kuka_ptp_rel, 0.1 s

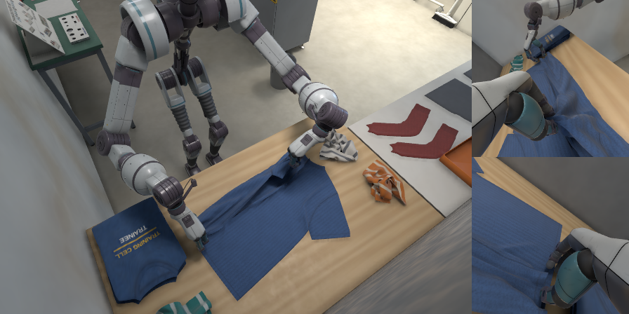R joints 39 38 -9 100 33 -73 14, 738 -404 845, 0 0 -100, 100 0 0, 40, tips 22 28 153, 30 88 155, 6 89 154. L joints 65 24 -29 90 72 -95 -50, 730 94 948, 0 0 -100, -4 100 0, 1, tips 20 -44 154, 28 -65 155, 5 -64 155. Torso joints 490. Base. Camera 1143 -495 1971, -46 32 -83, 57 82 0

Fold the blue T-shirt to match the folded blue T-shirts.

R: PTP_REL {A1 -0.10, A2 -0.06, A3 -0.03, A4 -0.15, A5 -0.07, A6 0.22, A7 -0.05}
L: GRIP(0.0)
